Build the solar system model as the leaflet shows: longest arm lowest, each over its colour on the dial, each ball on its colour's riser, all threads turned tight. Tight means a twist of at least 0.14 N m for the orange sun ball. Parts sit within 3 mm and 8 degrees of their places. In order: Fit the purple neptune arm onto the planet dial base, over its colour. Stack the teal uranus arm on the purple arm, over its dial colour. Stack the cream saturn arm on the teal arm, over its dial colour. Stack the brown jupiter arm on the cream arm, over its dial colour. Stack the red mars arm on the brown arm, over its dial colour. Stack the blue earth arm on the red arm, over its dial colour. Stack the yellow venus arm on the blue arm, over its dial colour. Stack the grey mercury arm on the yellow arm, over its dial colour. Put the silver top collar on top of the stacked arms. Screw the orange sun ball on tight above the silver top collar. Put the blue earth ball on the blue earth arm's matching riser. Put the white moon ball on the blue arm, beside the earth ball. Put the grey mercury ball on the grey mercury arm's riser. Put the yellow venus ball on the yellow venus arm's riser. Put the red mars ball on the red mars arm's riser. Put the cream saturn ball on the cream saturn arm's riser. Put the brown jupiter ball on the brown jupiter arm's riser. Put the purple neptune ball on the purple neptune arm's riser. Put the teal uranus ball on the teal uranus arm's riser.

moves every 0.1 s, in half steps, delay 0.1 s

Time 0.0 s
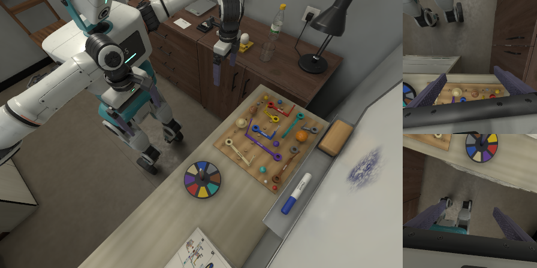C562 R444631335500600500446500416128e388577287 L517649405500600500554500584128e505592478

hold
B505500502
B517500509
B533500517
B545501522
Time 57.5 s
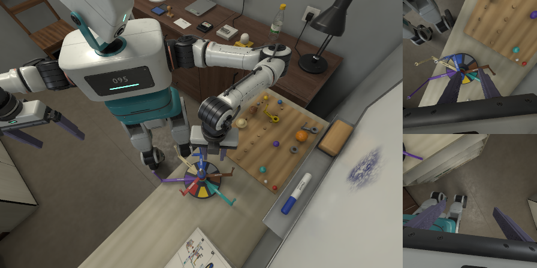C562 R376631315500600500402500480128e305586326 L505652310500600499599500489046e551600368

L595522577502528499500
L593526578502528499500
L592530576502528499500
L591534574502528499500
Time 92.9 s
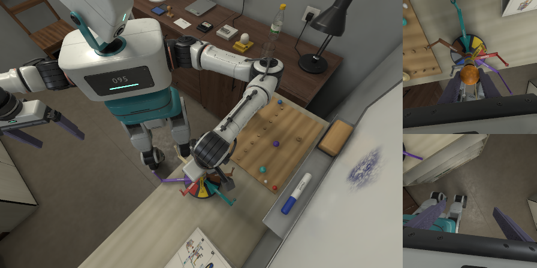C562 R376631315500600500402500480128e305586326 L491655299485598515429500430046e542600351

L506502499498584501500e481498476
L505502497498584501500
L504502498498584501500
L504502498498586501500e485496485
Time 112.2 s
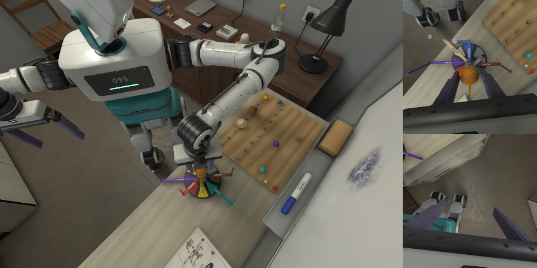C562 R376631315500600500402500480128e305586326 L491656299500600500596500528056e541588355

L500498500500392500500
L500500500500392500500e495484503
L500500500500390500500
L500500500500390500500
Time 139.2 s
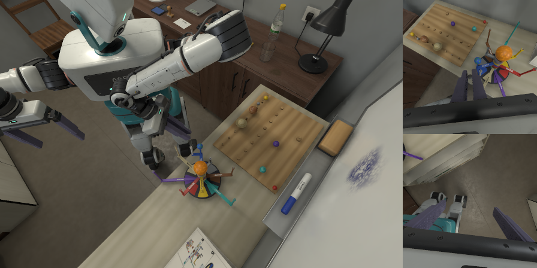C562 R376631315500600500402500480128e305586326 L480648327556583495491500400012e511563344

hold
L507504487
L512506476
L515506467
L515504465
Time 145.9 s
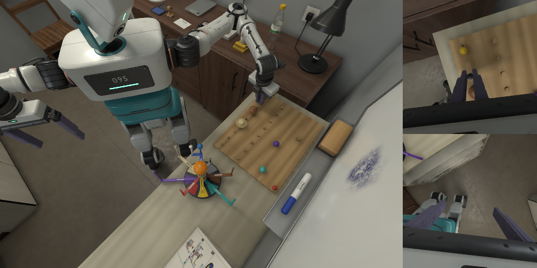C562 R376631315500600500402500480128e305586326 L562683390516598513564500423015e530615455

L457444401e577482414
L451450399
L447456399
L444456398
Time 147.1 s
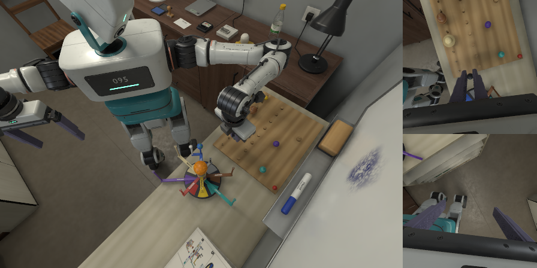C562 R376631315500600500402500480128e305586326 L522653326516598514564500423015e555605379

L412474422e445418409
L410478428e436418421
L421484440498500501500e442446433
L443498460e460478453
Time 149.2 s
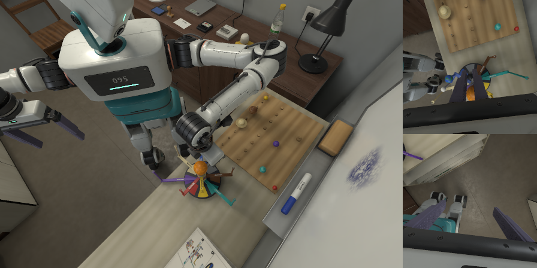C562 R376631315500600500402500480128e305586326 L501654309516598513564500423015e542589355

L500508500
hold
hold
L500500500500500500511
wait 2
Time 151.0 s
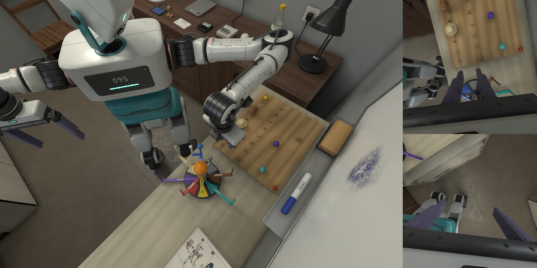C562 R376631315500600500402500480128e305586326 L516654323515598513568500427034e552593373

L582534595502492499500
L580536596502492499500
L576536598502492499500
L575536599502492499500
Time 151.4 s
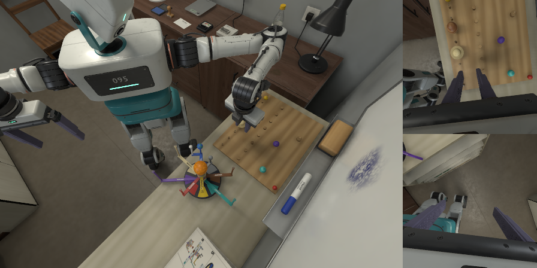C562 R376631315500600500402500480128e305586326 L536663347514598514573500432034e557607401

L574538597502492499500
L572540598502494499500e454542619
L571538600502494499500e445508615
L570536603502492499500e440478604
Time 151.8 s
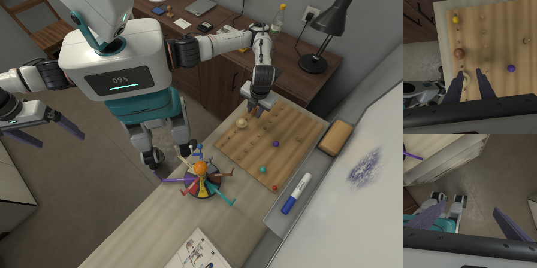C562 R376631315500600500402500480128e305586326 L549670365512598515576500435034e550620428

L570536603501492497500e437452594
L570538603501494497500e436454579
L568536602501496497500e440478561
L560536597501494497500e449492549
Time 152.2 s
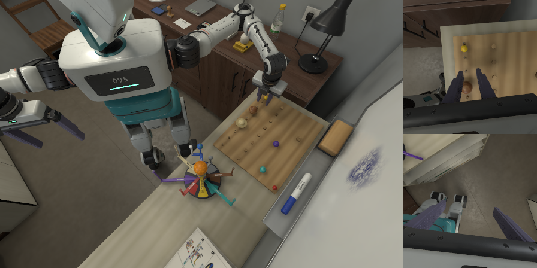C562 R376631315500600500402500480128e305586326 L566680391511598516580501440034e536613450

L545532576e463498533
L528524549e480502517
L514514522e487506509
L506504506500498500500e497500504
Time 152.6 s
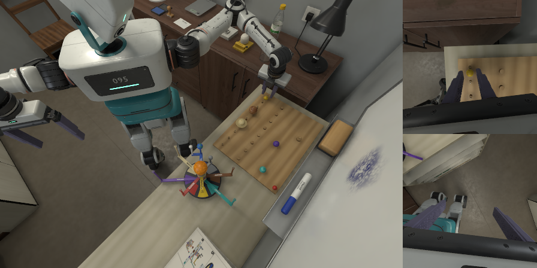C562 R376631315500600500402500480128e305586326 L575686405511598517581500442034e527612458

Le502496499
hold
hold
L498506501
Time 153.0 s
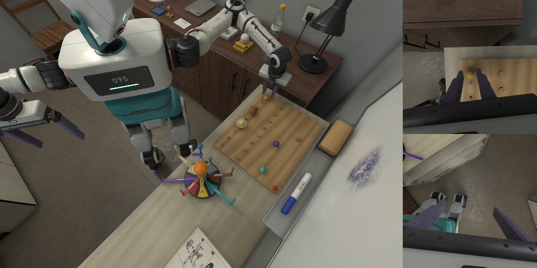C562 R376631315500600500402500480128e305586326 L575686406511598517582500443034e527612458

L497512499
L499522498
L499532498
L500528500499500498500
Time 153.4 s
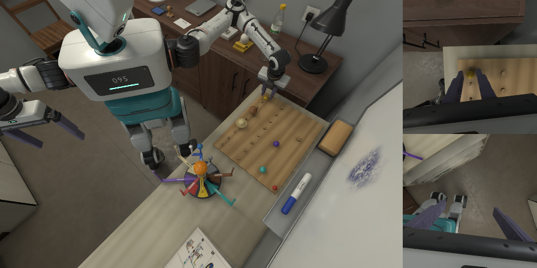C562 R376631315500600500402500480128e305586326 L575689406511598517582500443034e528612457

L500518500499500498466e498508501
L498510501e498508501
hold
hold
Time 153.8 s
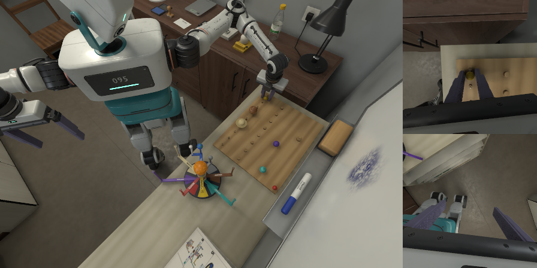C562 R376631315500600500402500480128e305586326 L575693406512598517582500443028e528613457

hold
L499488498
L496474493
L486462469
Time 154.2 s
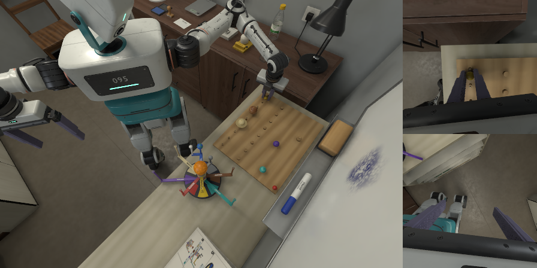C562 R376631315500600500402500480128e305586326 L575692406512598517582500443021e528613457

L473456440e530502475
L462454416e547504460
L454454404e557500445
L450456400e563500431
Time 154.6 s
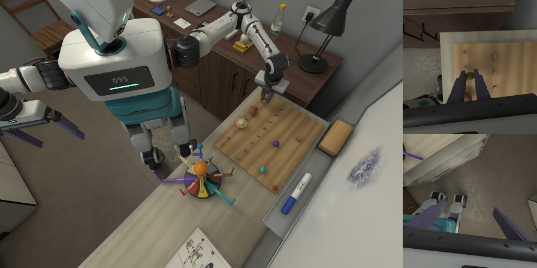C562 R376631315500600500402500480128e305586326 L568682391513598517582499443021e533613453

L447456399e563502422
L445458400e561500409
L443460401e557496402
L442462402e550494392
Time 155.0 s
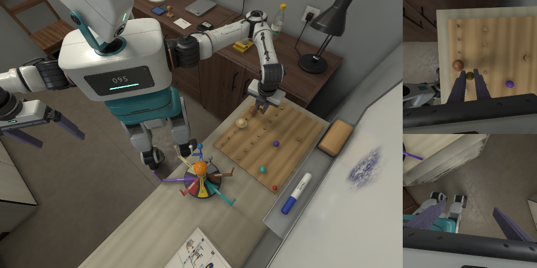C562 R376631315500600500402500480128e305586326 L556672369513598517582499443021e547613435

L442462402
L440462403
L437464402
L435464403
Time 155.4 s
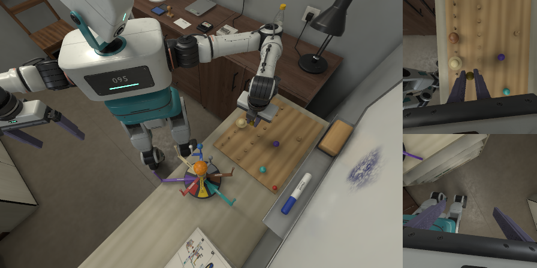C562 R376631315500600500402500480128e305586326 L543663347512598517582500443021e556611410

L434466404
L434466404e486480379
L432468405e475458389
L429468408e464440397
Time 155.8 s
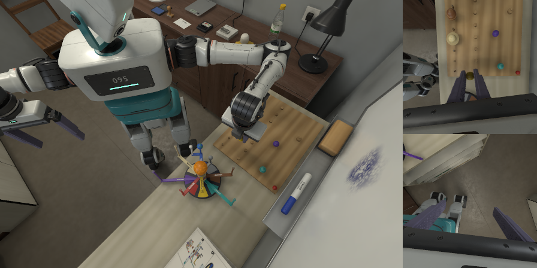C562 R376631315500600500402500480128e305586326 L528656326512598517582500443021e556607381

L428468407e452426405
L426472408e440422412
L427476409e435444415
L427482412e431470416
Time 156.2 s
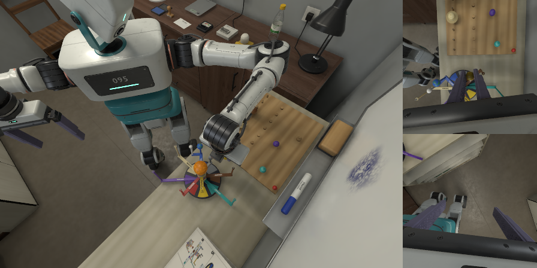C562 R376631315500600500402500480128e305586326 L514650308512598518582500443021e545592359

L427490417e428484420
L442502438
L465514464498502501500
L485514485
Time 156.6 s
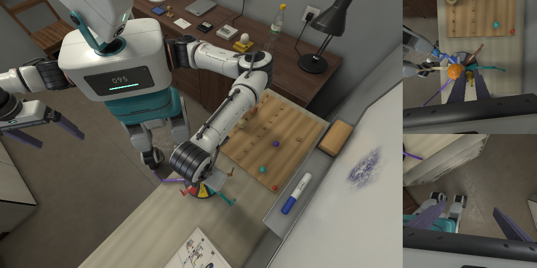C562 R376631315500600500402500480128e305586326 L498647290513598517582500443021e530587342

hold
hold
L502502499
hold
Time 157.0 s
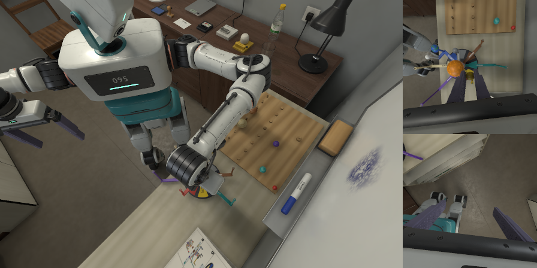C562 R376631315500600500402500480128e305586326 L497649289512598517582500442021e529588341

L498502496
L493506490
L488510481
L482512475
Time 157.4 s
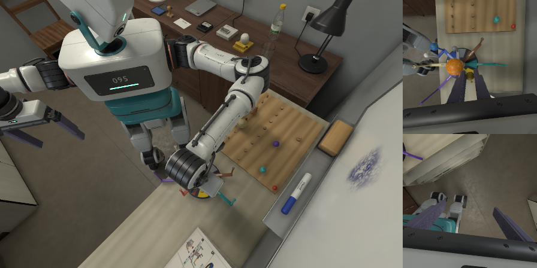C562 R376631315500600500402500480128e305586326 L496650287512598517582500442021e528589340

L482510475
L488510481
L494510489
L498510496
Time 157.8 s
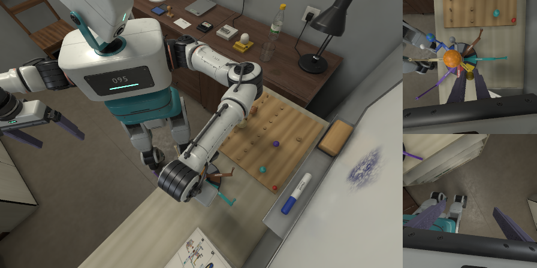C562 R376631315500600500402500480128e305586326 L493652282512598517582500442021e523590336

L500510500
L500512500
L500514500
L500512500
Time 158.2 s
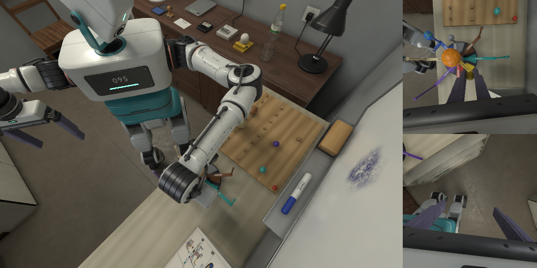C562 R376631315500600500402500480128e305586326 L493655282512598517582500442021e523591335

L500508500
hold
hold
L500502500500500500511
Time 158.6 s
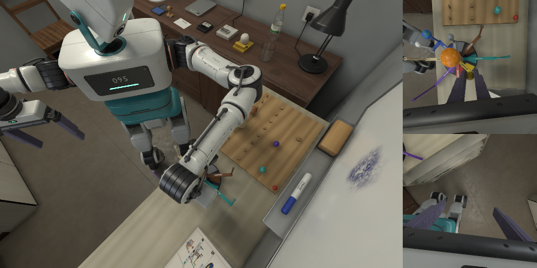C562 R376631315500600500402500480128e305586326 L493656282512598517582500442021e524592335

hold
hold
hold
L500498500
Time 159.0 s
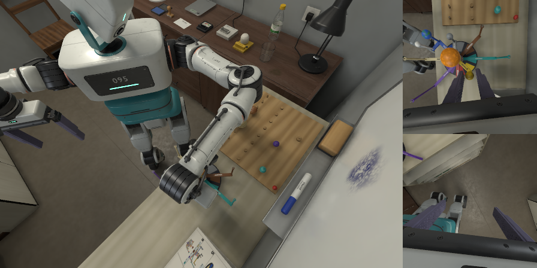C562 R376631315500600500402500480128e305586326 L493656282512598517582500442032e524592335

L500486500
L502470499
L516462501502510499500
L538464503507522496500e496470509
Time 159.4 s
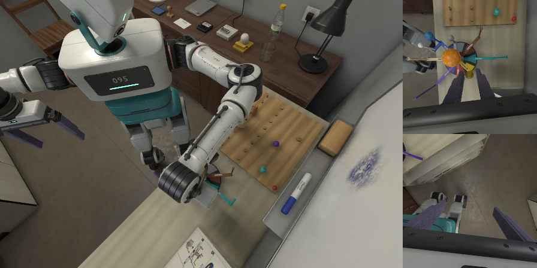C562 R376631315500600500402500480128e305586326 L493652282512598517581500441032e523591335

L571482506511540490500e502470512
L597504508512558485500e515478519
L611524509513568482500e529492525
L613534508512568480500e539504531
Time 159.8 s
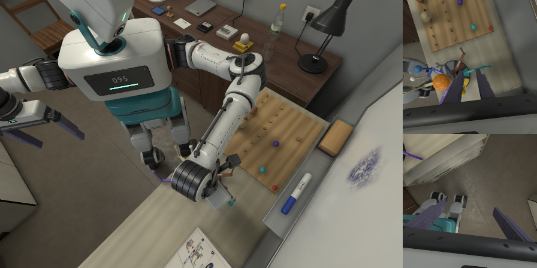C562 R376631315500600500402500480128e305586326 L507649283524595518561500421032e525585338

L610540507508566477500e548512540
L608544508504566478500e556516550
L606550508502566478500e564526561
L603554507500564479500
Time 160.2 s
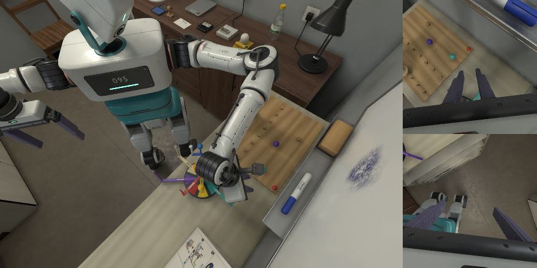C562 R376631315500600500402500480128e305586326 L535659285548588503507500400032e535588347

L601558508498562479500
L599562507494560480500
L589568505493554483500e555558595
L578570506493548486500e542568589
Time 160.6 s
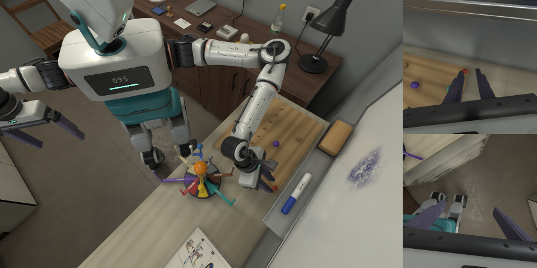C562 R376631315500600500402500480128e305586326 L557673287556579476461500408032e549596365

L555558505494534489500
L528542501494516494500
L508522498496506497500
L503508501
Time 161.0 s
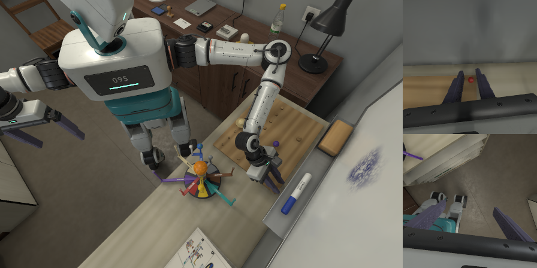C562 R376631315500600500402500480128e305586326 L567684288555574462443500418032e555606378

hold
hold
L500506500
L500514500
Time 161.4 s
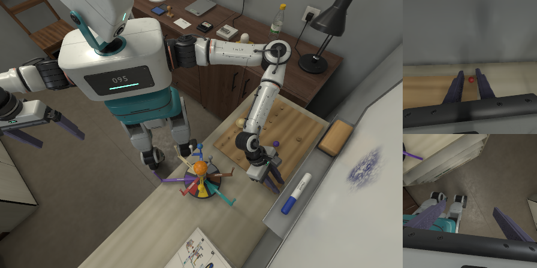C562 R376631315500600500402500480128e305586326 L567685288555574461442500418032e555607379

L500526500e500516496
L498532501e500518496
L498526501e499512494
L500516500500500500468
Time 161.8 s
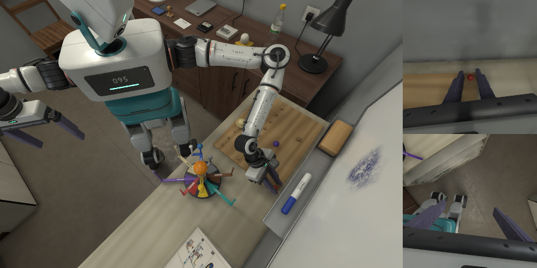C562 R376631315500600500402500480128e305586326 L567690288555574462443500418032e555609378

L500508500
L500504500
hold
hold
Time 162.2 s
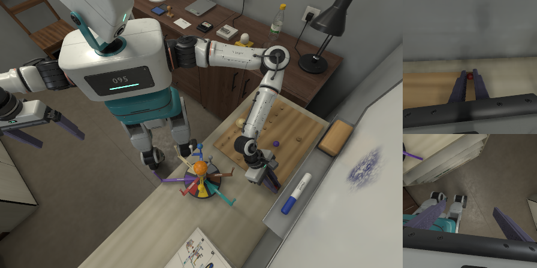C562 R376631315500600500402500480128e305586326 L567692288555574461443500418018e555610377

hold
L500496500
L496480500
L488460499
L466432495
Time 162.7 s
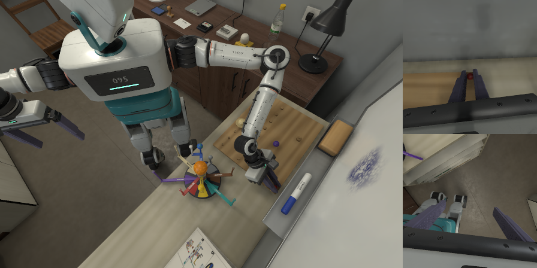C562 R376631315500600500402500480128e305586326 L567691288555574462443500418018e555610377

L437414492
L413412489
L401420489
L394428488e474458437
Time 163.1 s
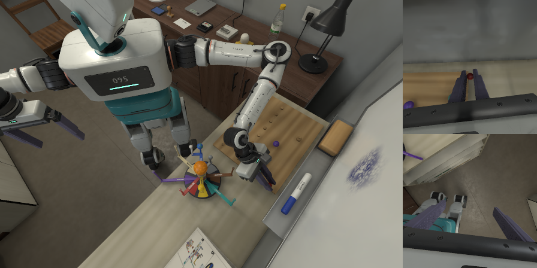C562 R376631315500600500402500480128e305586326 L554674286555574461442500418018e554605375

L389434486e464454427
L384440486e454456420
L383446487
L382448486
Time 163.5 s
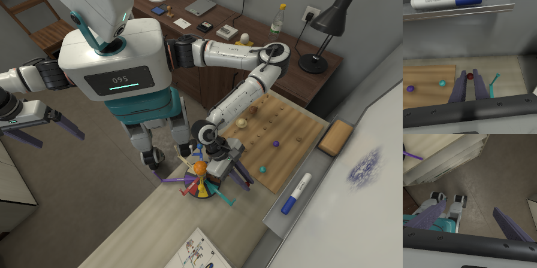C562 R376631315500600500402500480128e305586326 L530659284555574461443500418018e547596360

L381452484
L379456485e416456427
L377460486e402438439
L379470485e394434450
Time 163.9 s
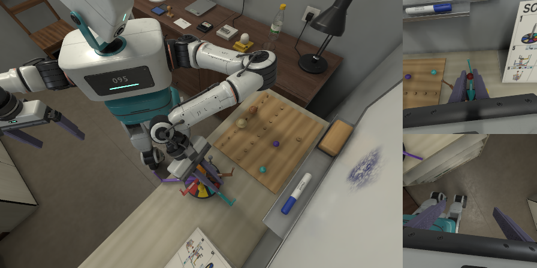C562 R376631315500600500402500480128e305586326 L503648281555574462443500418018e531587343

L386480485e395446460
L417496489e420464477
L452512494e452486487
L480512497
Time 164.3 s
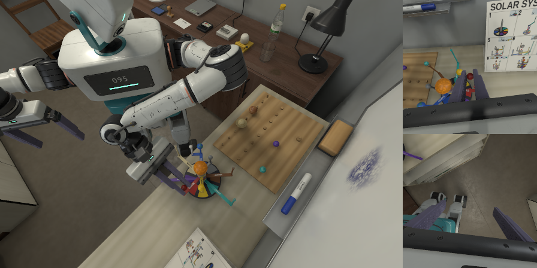C562 R376631315500600500402500480128e305586326 L479643278555574462443501418018e509575334

hold
hold
hold
L497510504
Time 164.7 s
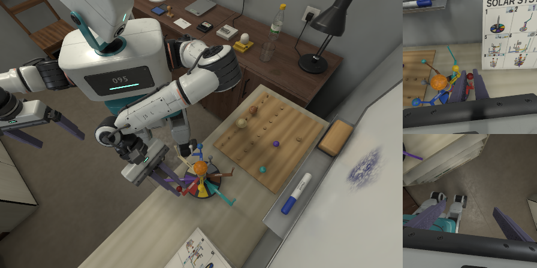C562 R376631315500600500402500480128e305586326 L477645277555574462443500418018e506575333

L495522507
L495526507
L496524505
L497518504
